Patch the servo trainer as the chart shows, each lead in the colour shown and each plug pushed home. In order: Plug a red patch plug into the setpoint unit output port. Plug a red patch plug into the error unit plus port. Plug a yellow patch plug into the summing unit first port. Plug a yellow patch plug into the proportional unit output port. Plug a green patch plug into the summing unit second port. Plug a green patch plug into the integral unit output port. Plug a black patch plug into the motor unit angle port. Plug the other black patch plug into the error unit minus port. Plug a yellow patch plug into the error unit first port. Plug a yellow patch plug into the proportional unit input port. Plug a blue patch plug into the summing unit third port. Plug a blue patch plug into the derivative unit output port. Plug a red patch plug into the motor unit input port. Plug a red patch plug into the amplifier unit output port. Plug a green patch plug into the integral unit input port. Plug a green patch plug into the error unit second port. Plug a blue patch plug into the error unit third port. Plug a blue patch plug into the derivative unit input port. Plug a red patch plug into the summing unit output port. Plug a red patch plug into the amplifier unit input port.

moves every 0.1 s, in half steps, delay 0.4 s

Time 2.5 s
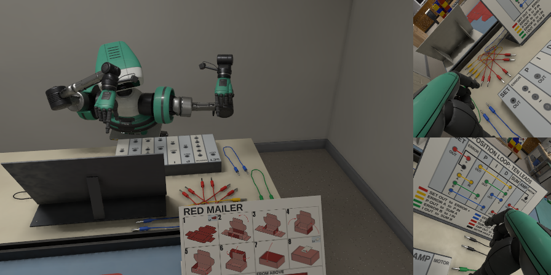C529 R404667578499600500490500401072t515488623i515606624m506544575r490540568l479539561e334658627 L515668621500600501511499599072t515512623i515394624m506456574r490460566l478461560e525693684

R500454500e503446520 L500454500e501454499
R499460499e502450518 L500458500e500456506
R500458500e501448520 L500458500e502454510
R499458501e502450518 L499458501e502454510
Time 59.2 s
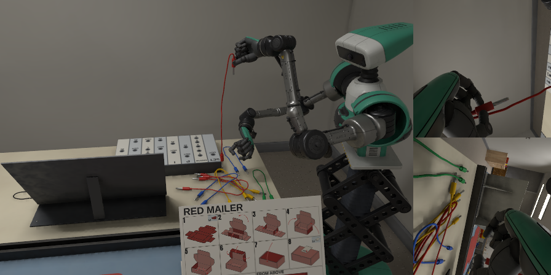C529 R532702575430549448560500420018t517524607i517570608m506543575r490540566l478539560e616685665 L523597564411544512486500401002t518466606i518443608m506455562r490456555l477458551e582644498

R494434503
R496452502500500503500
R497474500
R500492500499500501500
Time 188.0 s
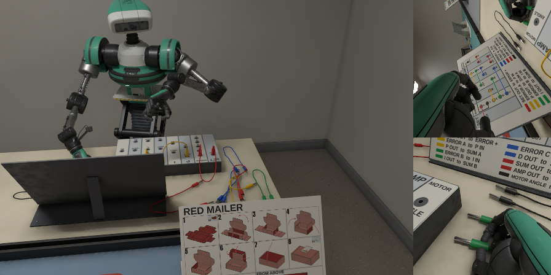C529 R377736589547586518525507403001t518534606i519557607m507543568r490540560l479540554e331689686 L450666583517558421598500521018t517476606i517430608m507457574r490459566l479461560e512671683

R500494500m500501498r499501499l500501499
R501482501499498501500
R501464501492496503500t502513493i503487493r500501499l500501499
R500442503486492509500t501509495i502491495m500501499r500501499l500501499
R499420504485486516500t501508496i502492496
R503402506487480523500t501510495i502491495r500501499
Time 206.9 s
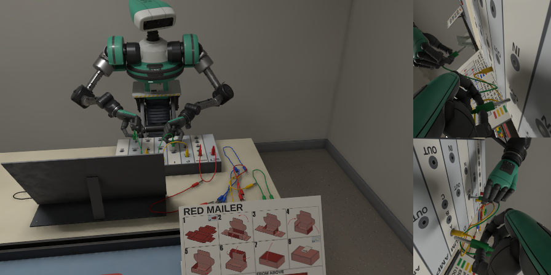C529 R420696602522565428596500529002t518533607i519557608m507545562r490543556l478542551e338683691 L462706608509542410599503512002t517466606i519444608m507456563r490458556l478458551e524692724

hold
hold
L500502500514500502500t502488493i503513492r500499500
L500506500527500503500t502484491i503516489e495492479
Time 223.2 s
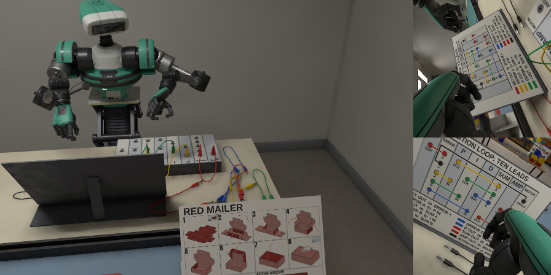C529 R372673558517598502514500401014t517526606i517568608m506543575r490541566l479539560e313664640 L455666588537559428589500546018t517476607i517430608m506456575r490459566l479461560e492664703

R503502503
R501518501501500496500
R501542501503502491500
R500568503501504487500
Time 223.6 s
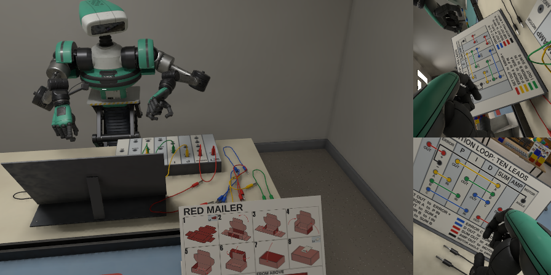C529 R372673557517598502514500401014t517526606i517568608m506543575r490541566l479539560e313664640 L455666588537559428589500546018t517476607i517430608m506456575r490459566l479461560e492664703

R503586503501504484500
R504594504501504482500
R504596504502504480500
R502596504502504480500
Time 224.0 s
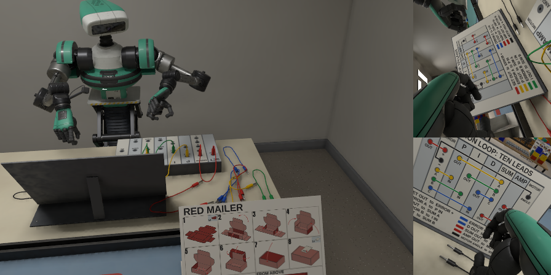C529 R373679558521598503513500401014t517526606i517568608m506543575r490541566l479539560e313666641 L455666588537559428589500546018t517476607i517430608m506456575r490459566l479461560e492664703

R501596501502504480500
R501596501501504482500
R501592501501504482500
R500576503501502484500
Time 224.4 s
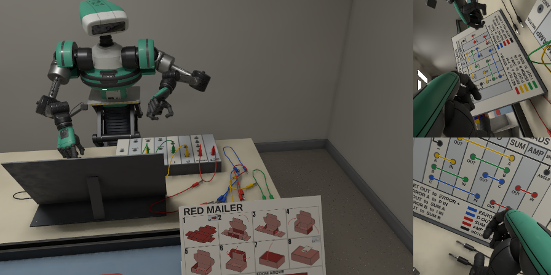C529 R374699558534594504510500401014t517526606i517568608m506543575r490541566l479539560e310678648 L455666588537559428589500546018t517476607i517430608m506456575r490459566l479461560e492664703

R499556501500502489500
R500528500
R500510500
hold
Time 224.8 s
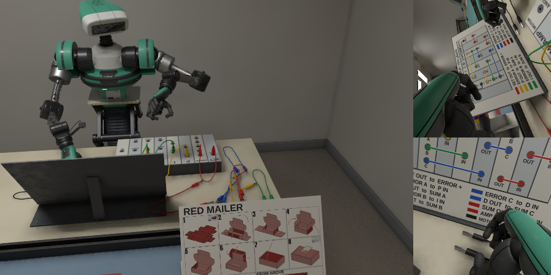C529 R375719559546589504508501400014t517526606i517568608m506543575r490541566l479539560e310687655 L455666588537559428589500546018t517476607i517430608m506456575r490459566l479461560e492664703

hold
R504508498503500500500
R508518497506500500500
R514528497508498500500
R515532495510498501500
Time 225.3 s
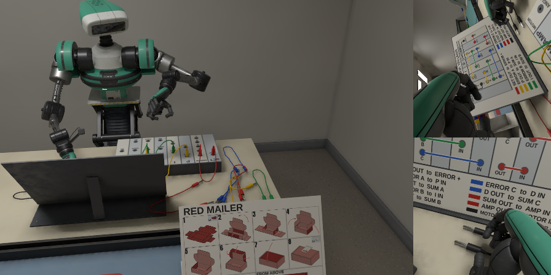C529 R375724559550587504508500400014t517526606i517568608m506543575r490541566l479539560e310689657 L455666588537559428589500546018t517476607i517430608m506456575r490459566l479461560e492664703

R511530497
R504522498
R500520500
R500516500
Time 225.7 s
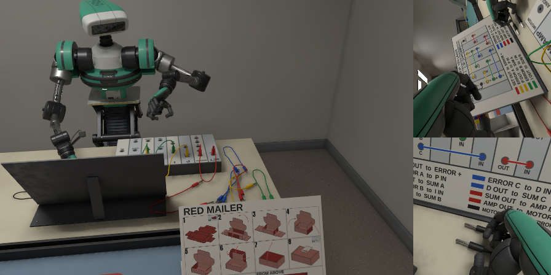C529 R376728559550587507508504400014t517526606i517568608m506543575r490541566l479539560e313688656 L455666588537559428589500546018t517476607i517430608m506456575r490459566l479461560e492664703

R500512500
R499510501
hold
hold
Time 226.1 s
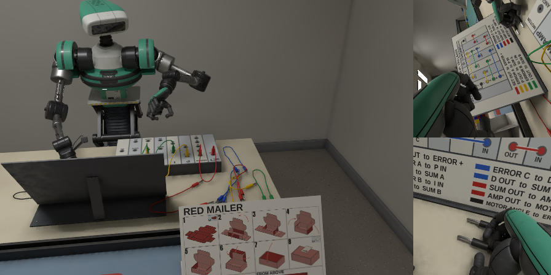C529 R378734558549587510509507401014t517526606i517568608m506543575r490541566l479539560e316687654 L455666588537559428589500546018t517476607i517430608m506456575r490459566l479461560e492664703

R500502500
Rm501501500
hold
Rt500502500i500499501
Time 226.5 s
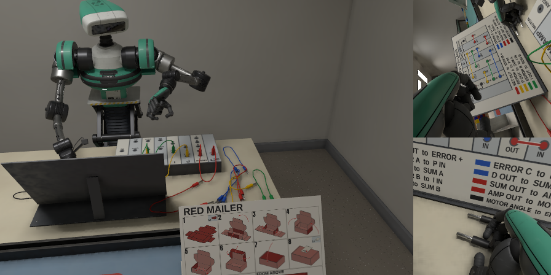C529 R378735558549587510509506401014t517526606i517567607m506543574r490541566l479539560e316687655 L455666588537559428589500546018t517476607i517430608m506456575r490459566l479461560e492664703

Rt500505500i500496501
R500504500m499500500
Ri500495500
R500504503503500500500t500502500i501495500
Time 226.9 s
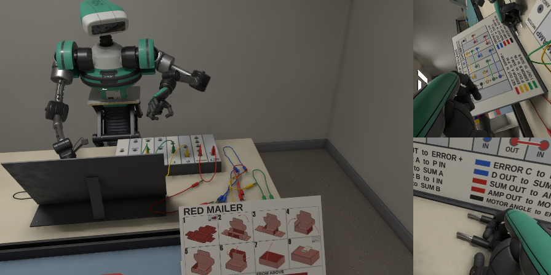C529 R378735558549587510508506401014t517526606i517567607m507544574r490541566l479539560e316687655 L455666588537559428589500546018t517476607i517430608m506456575r490459566l479461560e492664703

R500504503t500502500i501495500
Rt500502500i500495501
Rt500503500i500496501
Rt500501499i500498499
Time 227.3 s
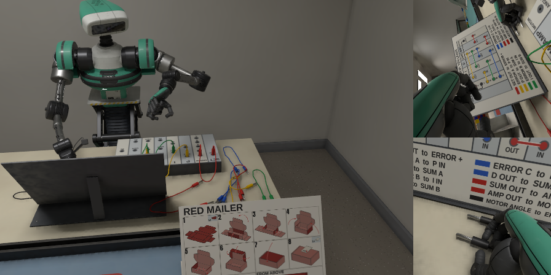C529 R378735558549587509508506401007t517531606i518562608m506544574r490541566l479539560e317687654 L455666588537559428589500546018t517476607i517430608m506456575r490459566l479461560e492664703

Rt501509495i502492495m500500498r500500498l500500498
Rt502516491i503486491m500500497r500500497
Rt502518490i503484490m500500497l501500497
Rm500500497r500500497
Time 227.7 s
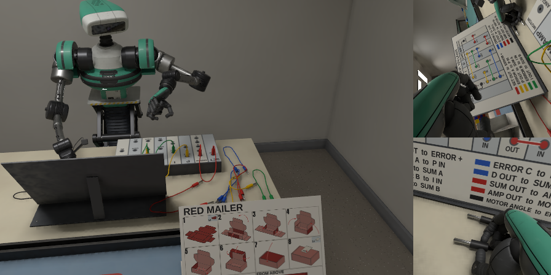C529 R378735558549587510508507401003t517532607i518558608m506544574r490541566l479539560e317687654 L455666588537559428589500546018t517476607i517430608m506456575r490459566l479461560e492664703

Ri503484491m500500497r500500497l501501497
Rm500500497r500500497
Rm500500497r500500497l500500498
Rm500500497r500500497l500500498
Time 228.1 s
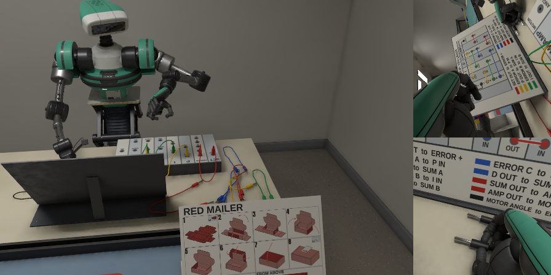C529 R378736558549587510508507401001t517534606i519557607m506544571r490541563l479539558e317687654 L455666588537559428589500546018t517476607i517430608m506456575r490459566l479461560e492664703

hold
Rm500500497r500501498l500501498
hold
hold
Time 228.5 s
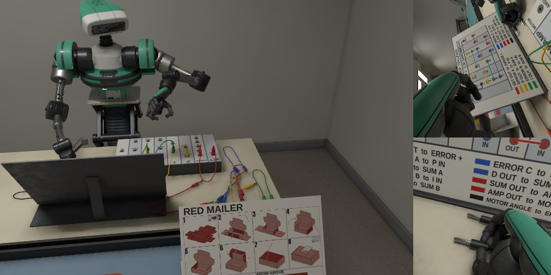C529 R378736558549587510508507401001t517534606i519557607m506544567r490541560l479540555e317687654 L455666588537559428589500546018t517476607i517430608m506456575r490459566l479461560e492664703

R500498500m500501499r499501499l500501499
R500490500
R500470500496496502500t502516491i502485491
R501446501489492506500t502511494i502489494m500501499r500501499l500500499
R500422503488488510500t501507496i501493496e474488492
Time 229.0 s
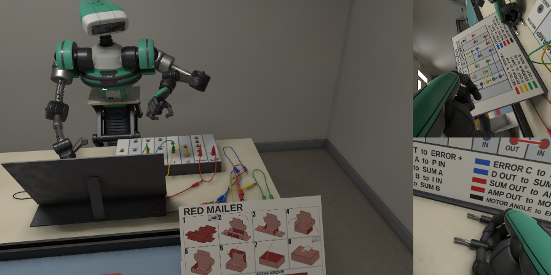C529 R378736558549587510508507401001t517534606i519557607m506544564r490541557l479541552e317687654 L455666588537559428589500546018t517476607i517430608m506456575r490459566l479461560e492664703

R500402506491482516500t501508495i499492495r500501499
R500390506492480520500t502510494i498491494
R502386507494478521500t502512493i500489494
R503384508495478520500t502514492i502487492
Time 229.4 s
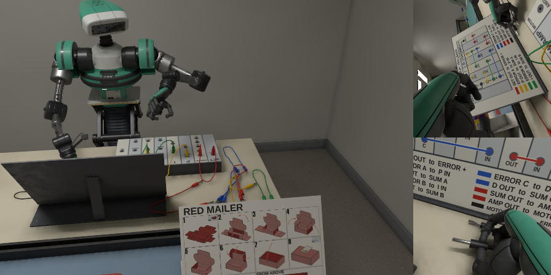C529 R378728558546588508512503401002t517534607i523557608m506545562r490542556l478542551e315687655 L455666588537559428589500546018t517476607i517430608m506456575r490459566l479461560e492664703

R502384510495478520500t502516491i503486491
R502386510494478521500t502517490i503485490
R502386513494478521500
R503386514492478520500t502516491i503485491
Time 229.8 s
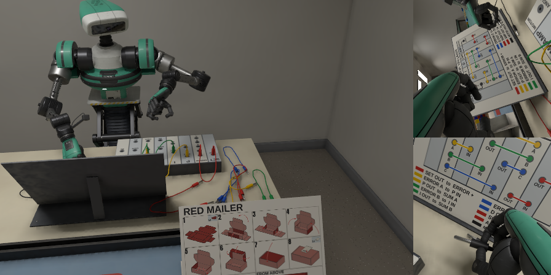C529 R377702560531595508528499404002t518534606i519557607m506546562r490543556l478542550e311678648 L455666588537559428589500546018t517476607i517430608m506456575r490459566l479461560e492664703

R503386514492478520500t501513493i502488493
R500386514491480519500
R502386516491480519500t501508496i502492496
R503388514489480517500i501493496
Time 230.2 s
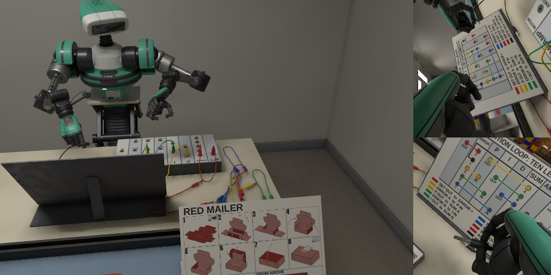C529 R377681562517598507541500409002t518534606i519557607m506546562r490543556l478542550e312669643 L455666588537559428589500546018t517476607i517430608m506456575r490459566l479461560e492664703

R502388513489480517500t500507496
R502388513489478517500e511414491
R502388513486478517500e505404494
R500388511485480516500e510410501
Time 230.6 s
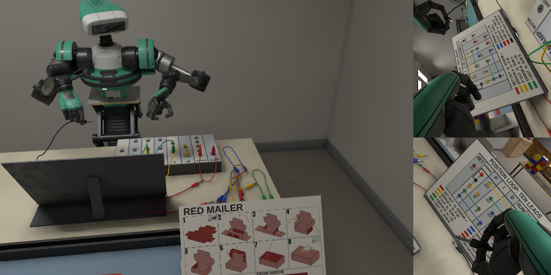C529 R377657564502600501554500416002t518534606i519557607m506546562r490543556l478542550e315655638 L455666588537559428589500546018t517476607i517430608m506456575r490459566l479461560e492664703

R502388510485480516500
R503388508486480515500t501508496i502492496m500499501
R503390506485480513500t501510495i502490495
R502408504482480513500t501512494i502488494
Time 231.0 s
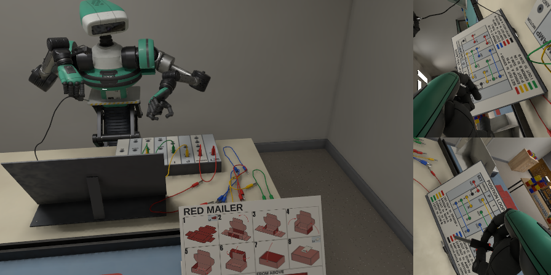C529 R377634566490599491566500425002t518534606i518557607m506546562r490543556l478542550e318637636 L455666588537559428589500546018t517476607i517430608m506456575r490459566l479461560e492664703

R500428503482480513500t501514492i502487492
R499448501483480512500t501515491i503486491
R500458500482480510500t502517490i503484489
R500464500482482510500t502516491i503485490
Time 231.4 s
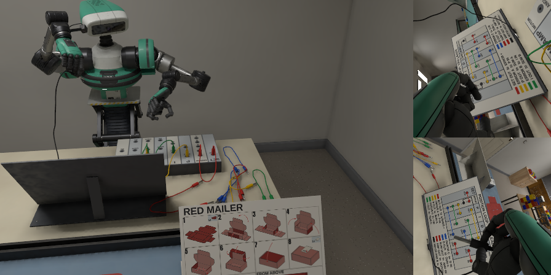C529 R377610567482596479577500436001t518534606i519557607m506545563r490543556l478542550e324619639 L455666588537559428589500546018t517476607i517430608m506456575r490459566l479461560e492664703

R500466500482482510500t501511494i502489494m500501499
R500466503482480510500t500507496i501493496
R500466503480480509500
R499466501482480508500t501507496
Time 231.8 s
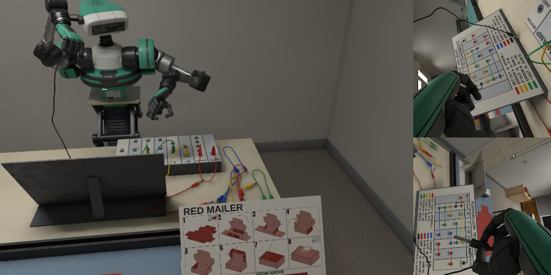C529 R377599567479591464586500448001t518534606i519557607m506545563r490543556l478542550e327610642 L455666588537559428589500546018t517476607i517430608m506456575r490459566l479461560e492664703

R500468500482480508500 L499500501
R501466501480480506500 L485504505500504500500
R500466503482482505500 L466508509503512500500
R499466501482482505500 L440516514503520500500
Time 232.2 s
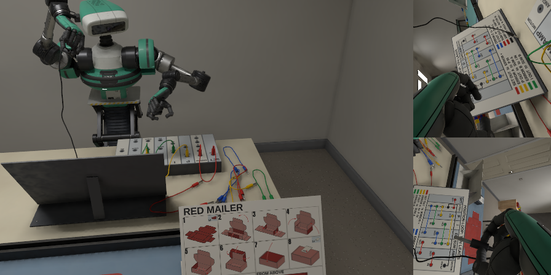C529 R377592566478583449592500461002t517534606i518557607m506546562r490543556l478542550e326608643 L455666588537559428589500546018t517476607i517430608m506456575r490459566l479461560e492664703

R499468501480482503500 L421520519504526498500
R499478501486486503500 L438516516503520500500
L473506508
hold
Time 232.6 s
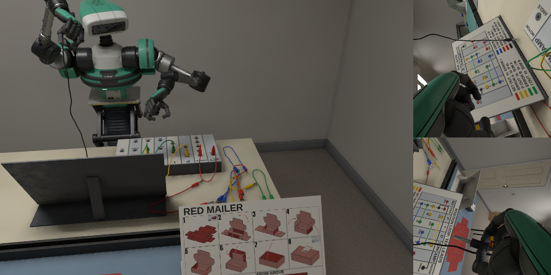C529 R377584566483575436597500474002t518534606i518557607m506546562r490543556l478542550e325607643 L450667589533560427591499541018t517476607i517430608m506456575r490459566l479461560e492665703

hold
hold
L500498500
hold
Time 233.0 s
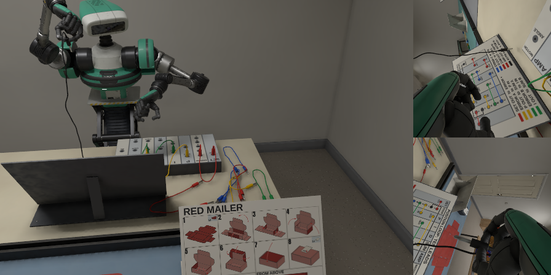C529 R377581566487569429598500482002t518534606i518557607m506546562r490543556l478542550e323607643 L439670591525561424595499530018t517476607i517430608m506456575r490459566l479461560e490667701

R500498500
R499490504497496500500 L476506505501510499500
R493476510490490502500 L441516513504522498500
R486468517487488502500 L414522518506530500500
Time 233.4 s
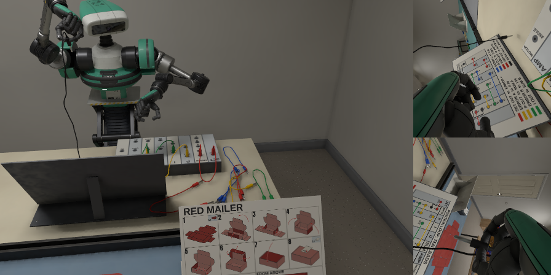C529 R377581566487569429598500482002t518534606i518557607m506546562r490543556l478542550e323607643 L440670591525561424595499530018t517476607i517430608m506456575r490459566l479461560e490667701

R479468525487488502500 L407524517506534500500
R477470528489490500500 L410524514506536500500
R480472527490490502500 L414524512506536500500
R482474527490490502500e472500501 L418524511506536500500
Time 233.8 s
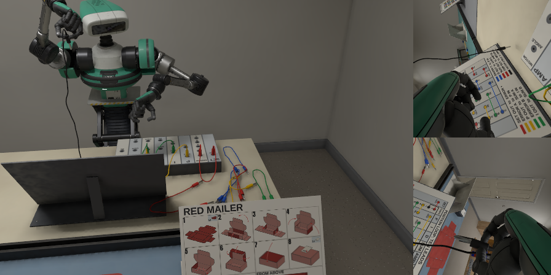C529 R377577567490566425599500487002t518534606i518557607m506546562r490543556l478542550e322607643 L431672593517562423598498520018t517476607i517430608m506456575r490459566l479461560e489668699

R481476529490488502500 L422522506506536500500
R478480529490490499500 L425520504506536500500
R480484527490490499500 L428520501506534500500
R481486526490490499500 L431520498506534500500
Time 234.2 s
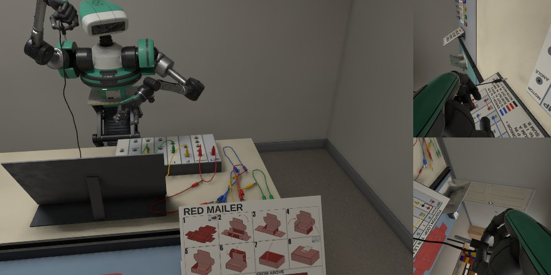C529 R373571572495559420600500494002t518534606i518557607m506546562r490543556l478542550e317608642 L412678596498565424600497495018t517476607i517430608m506456575r490459566l479461560e484672692

R480486527490490502500 L435518496506536500500
R480490527492490500500 L440516493506536500500
R480492527490488499500 L443516490506534500500
R482494525490490499500 L452514490506530500500
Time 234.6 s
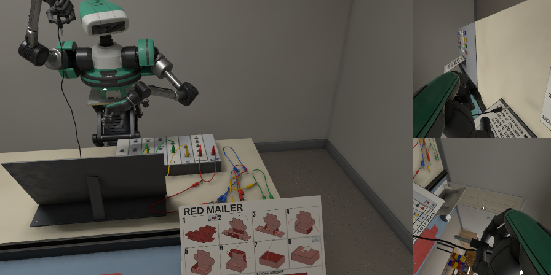C529 R369567578502553415600500502002t518534606i518557607m506546562r490543556l478542550e311609642 L395683596479568430595498469018t517476607i517430608m506456575r490459566l479461560e476675683

R486498517493494499500t500507497i502492496 L463510490504524498500
R492498512497496500500 L479506494503514500500
hold
hold
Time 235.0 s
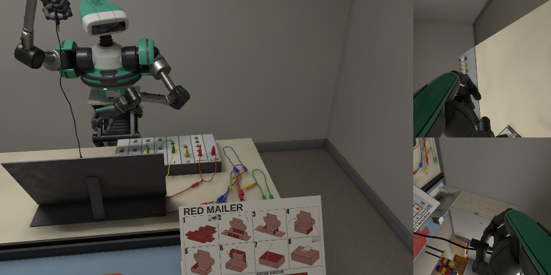C529 R365564583509546412600500510002t518534606i518557607m506546562r490543556l478542550e306613641 L382686595462571440584499446018t517476607i517430608m506456575r490459566l479461560e465676673

hold
hold
hold
hold
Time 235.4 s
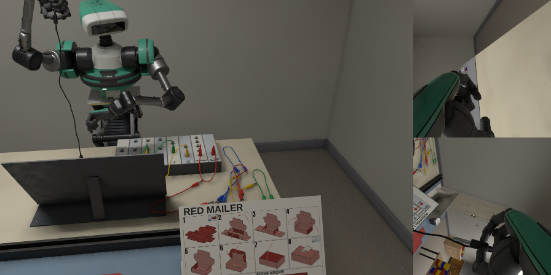C529 R363564585511544411599500512002t517534606i520557608m506546562r490543556l478542550e304614641 L378688594457572445579500439018t517476607i517430608m506456575r490459566l479461560e459675669

hold
hold
hold
hold
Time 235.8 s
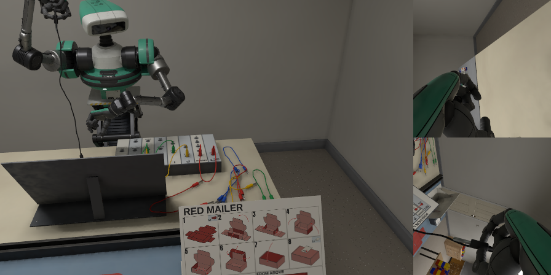C529 R363564585511544411599500512002t517534606i520557608m506546562r490543556l478542550e304614641 L378688594457572445579500439018t517476607i517430608m506456575r490459566l479461560e459675669

hold
hold
hold
hold
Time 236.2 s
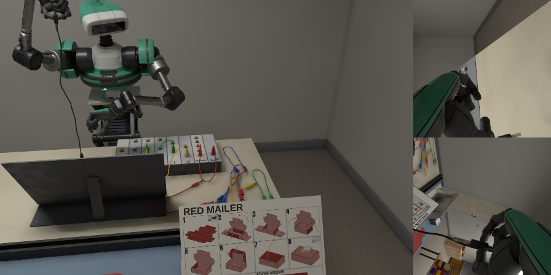C529 R363564585511544411599500512002t517534606i520557608m506546562r490543556l478542550e304614641 L378688594457572445579500439018t517476607i517430608m506456575r490459566l479461560e459675669

hold
hold
hold
hold
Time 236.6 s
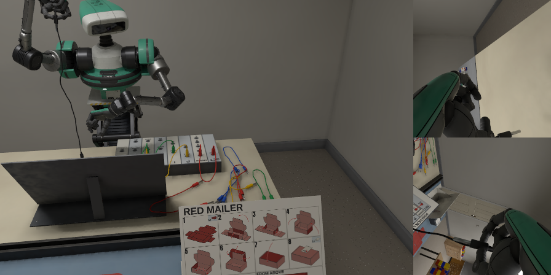C529 R363564585511544411599500512002t517534606i520557608m506546562r490543556l478542550e304614641 L378688594457572445579500439018t517476607i517430608m506456575r490459566l479461560e459675669

hold
hold
hold
hold
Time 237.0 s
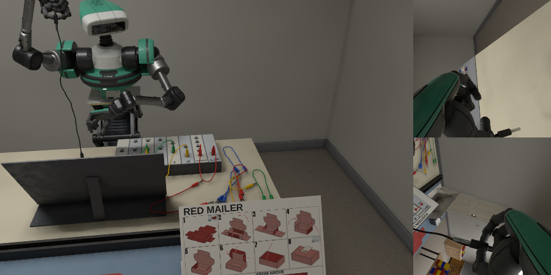C529 R363564585511544411599500512002t517534606i520557608m506546562r490543556l478542550e304614641 L378688594457572445579500439018t517476607i517430608m506456575r490459566l479461560e459675669

hold
hold
hold
hold
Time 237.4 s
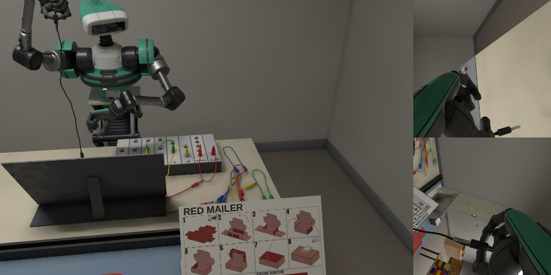C529 R363564585511544411599500512002t517534606i520557608m506546562r490543556l478542550e304614641 L378688594457572445579500439018t517476607i517430608m506456575r490459566l479461560e459675669

hold
hold
hold
hold
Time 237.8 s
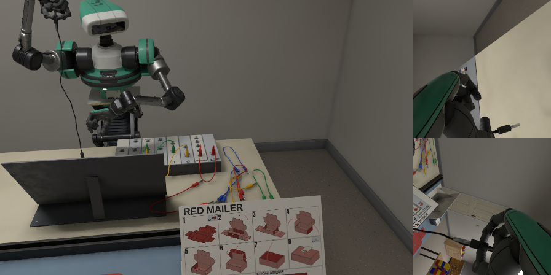C529 R363564585511544411599500512002t517534606i520557608m506546562r490543556l478542550e304614641 L378688594457572445579500439018t517476607i517430608m506456575r490459566l479461560e459675669

hold
hold
hold
hold
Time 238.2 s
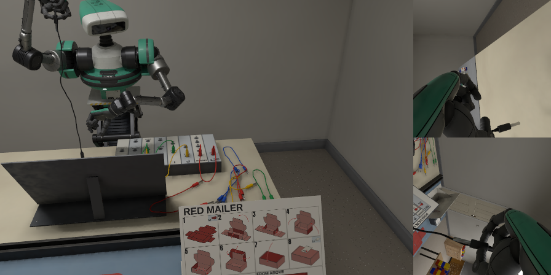C529 R363564585511544411599500512002t517534606i520557608m506546562r490543556l478542550e304614641 L378688594457572445579500439018t517476607i517430608m506456575r490459566l479461560e459675669

hold
hold
hold
hold
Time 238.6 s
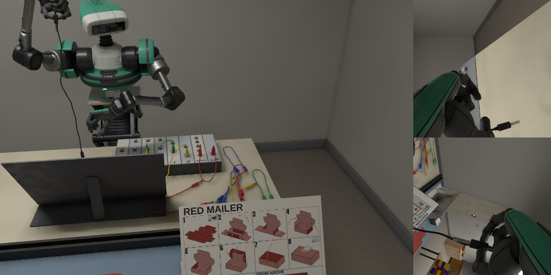C529 R363564585511544411599500512002t517534606i520557608m506546562r490543556l478542550e304614641 L378688594457572445579500439018t517476607i517430608m506456575r490459566l479461560e459675669

hold
hold
hold
hold
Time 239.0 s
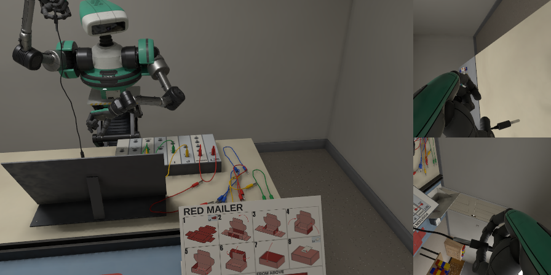C529 R363564585511544411599500512002t517534606i520557608m506546562r490543556l478542550e304614641 L378688594457572445579500439018t517476607i517430608m506456575r490459566l479461560e459675669

Rt502507497
hold
hold
hold
